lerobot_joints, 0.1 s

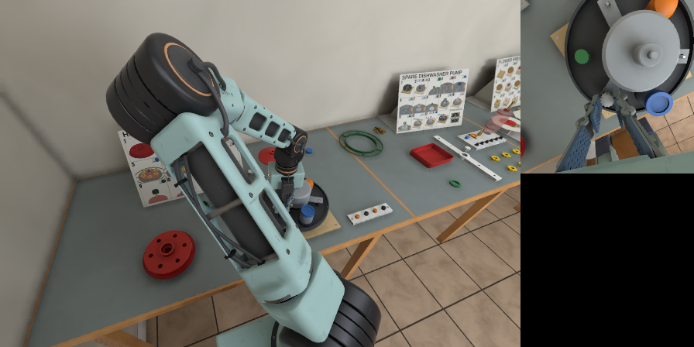R joints -38 44 -64 125 57 49 130, 405 -99 115, 0 0 -100, -23 -97 0, 23. Torso joints 439. Base. Camera -2 110 727, 67 -22 -71, -31 -95 0
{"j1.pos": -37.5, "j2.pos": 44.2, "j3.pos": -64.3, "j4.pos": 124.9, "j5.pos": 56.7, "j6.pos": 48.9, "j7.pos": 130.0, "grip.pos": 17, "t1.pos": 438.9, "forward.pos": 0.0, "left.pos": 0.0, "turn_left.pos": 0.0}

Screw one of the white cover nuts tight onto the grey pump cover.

{"j1.pos": -37.6, "j2.pos": 44.6, "j3.pos": -65.0, "j4.pos": 124.7, "j5.pos": 56.9, "j6.pos": 49.6, "j7.pos": 133.0, "grip.pos": 24, "t1.pos": 439.3, "forward.pos": 0.0, "left.pos": -0.1, "turn_left.pos": 0.0}
